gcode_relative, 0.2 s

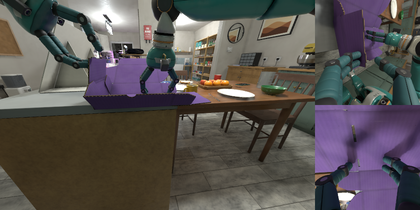R 566 -83 151, 27 4 -96, 1 100 5, 70, tips 0 -44 145, 12 44 147, -12 43 147. L 506 97 270, 6 -73 -68, -13 -68 72, 32, tips 0 25 145, 12 -23 146, -12 -25 147. Base. Camera 193 -16 253, 91 -16 -38, -17 -98 0

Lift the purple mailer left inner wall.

T1 G91 G1 X0.0 Y0.0 Z0.0 A0.0 B0.0 C0.0 S67.6
T2 G91 G1 X1.8 Y-4.0 Z11.7 A-3.0 B0.1 C-0.4 S31.7
T2 M100 (index) 0.0 -1.4 0.5
